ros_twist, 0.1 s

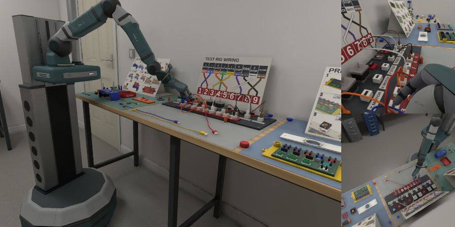R 656 321 74, 16 64 -75, 95 -30 -5, 14, tips 15 27 124, 15 67 125, 6 43 74. Base. Camera 1151 -693 297, -49 83 -27, 86 51 3

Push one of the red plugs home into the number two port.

twist: {linear: {x: 0.005, y: 0.024, z: -0.022}, angular: {x: 0.00, y: 0.00, z: 0.00}}
gripper: {position: 0.014}
thumb: {thumb_x: 0.000, thumb_y: 0.000, thumb_z: 0.000}
index: {index_x: 0.000, index_y: 0.000, index_z: 0.000}
middle: {middle_x: 0.000, middle_y: 0.000, middle_z: 0.000}
cmd_vel: {linear: {x: 0.000, y: 0.000}, angular: {z: 0.00}}
